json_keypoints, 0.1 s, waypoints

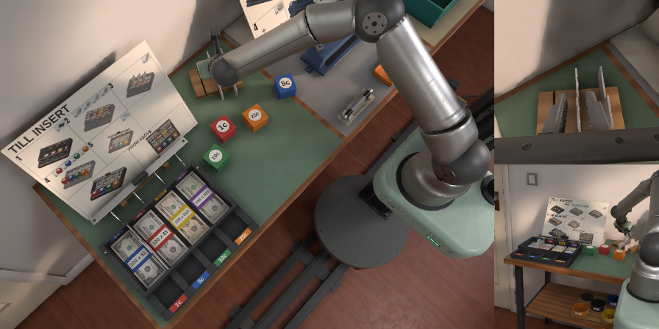R 185 -676 92, -29 -61 -74, -90 44 0, 24. Base. Camera 590 -143 1038, -24 -23 -94, -70 71 1
{"arm": {"points": [220.2, -603.3, 180.7, 204.8, -686.0, 92.2, 165.0, -666.5, 92.1]}, "base": [0.0, 0.0, 0.000]}

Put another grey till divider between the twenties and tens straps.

{"arm": {"points": [220.0, -604.4, 177.2, 204.6, -687.0, 88.8, 164.8, -667.5, 88.6]}, "base": [-0.6, 0.1, 0.000]}
